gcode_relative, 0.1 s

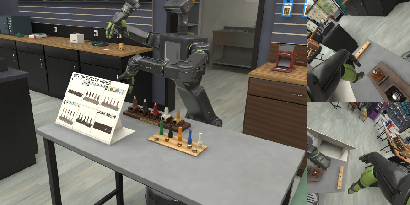R 408 -124 448, 0 0 -100, 100 0 0, 96, tips 15 -12 123, 21 106 124, 4 106 125, -13 107 122, -28 104 102. L 428 10 146, 0 -2 -100, -9 100 -2, 9, tips 15 -29 125, 15 -64 126, 7 -43 74, -10 -41 65, -22 -39 59. Base. Camera 1185 1418 642, -52 -78 -34, -83 55 1

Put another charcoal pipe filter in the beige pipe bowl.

T2 G91 G1 X10.2 Y-21.2 Z-2.6 A0.3 B-0.1 C2.2 S9.6
